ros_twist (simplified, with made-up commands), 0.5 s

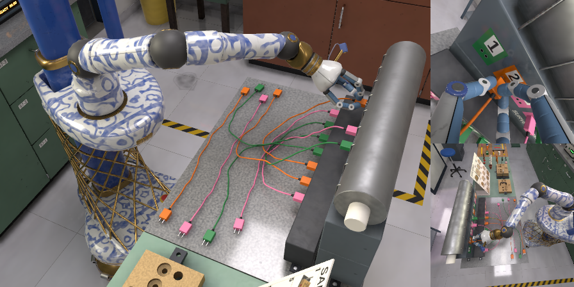R 645 504 968, 76 41 -51, 61 -70 36, 9, tips 0 -19 146, 0 0 138, -15 11 145. Base. Camera 1103 -331 1754, -55 40 -73, 64 77 -6

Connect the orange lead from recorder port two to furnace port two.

twist: {linear: {x: 0.015, y: 0.007, z: -0.001}, angular: {x: 0.00, y: 0.00, z: 0.00}}
gripper: {position: 0.000}
thumb: {thumb_x: 0.000, thumb_y: 0.000, thumb_z: 0.000}
index: {index_x: 0.000, index_y: 0.000, index_z: 0.000}
middle: {middle_x: 0.004, middle_y: 0.004, middle_z: 0.000}
cmd_vel: {linear: {x: 0.000, y: 0.000}, angular: {z: 0.000}}
